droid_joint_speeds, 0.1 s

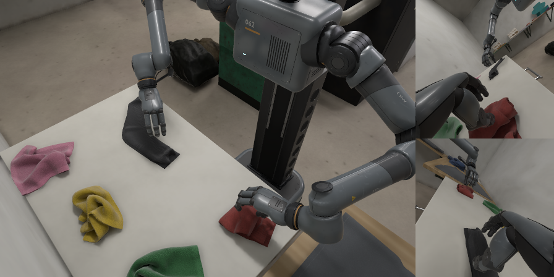R joints 50 99 -82 138 82 -8 -10, 439 -182 202, 12 21 -97, 52 82 25, 57, tips 17 10 124, 27 83 125, 6 84 125, -16 84 121. L joints -2 65 -5 110 123 -64 -74, 450 247 197, 8 -43 -90, -16 88 -44, 38, tips 17 -20 124, 26 -75 125, 6 -74 125, -15 -75 121. Torso joints 638. Base. Camera 840 459 953, -47 -48 -74, -71 71 0

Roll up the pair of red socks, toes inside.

[-0.01, -0.01, 0.00, -0.01, 0.00, 0.01, -0.01, 0.41, 0.000, 0.000, 0.000, 0.000, 0.000, 0.000, 0.000, 0.000, 0.000, 0.000, 0.000, 0.000, 0.23, 0.36, -0.32, 0.34, -0.43, 0.25, 0.58, 0.54, 0.000, 0.018, 0.000, 0.001, -0.009, 0.000, 0.000, -0.009, 0.000, -0.001, -0.020, 0.000, 0.003, 0.000, 0.000, 0.00]
